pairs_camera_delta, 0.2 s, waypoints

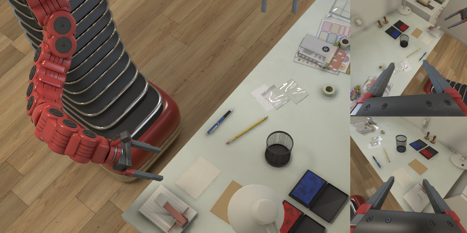R -52 137 1488, 82 25 52, 9 84 -54, 80. L 305 -317 1510, -4 94 35, -100 -2 -8, 80. Camera 1530, -9 -50 -86

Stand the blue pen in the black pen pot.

R: position x=+3 y=+16 z=+28 | L: position x=+3 y=+17 z=+28 rotation rx=+0.0 ry=+0.1 rz=+0.0
